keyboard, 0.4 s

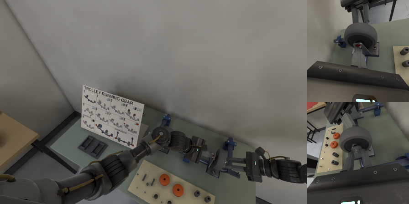R 356 680 242, -75 57 33, 43 5 90, 23. L 275 680 282, 83 56 -5, -39 49 -78, 0. Base. Camera 815, 0 73 69, 100 0 0

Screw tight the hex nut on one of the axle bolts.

R> i36 l17
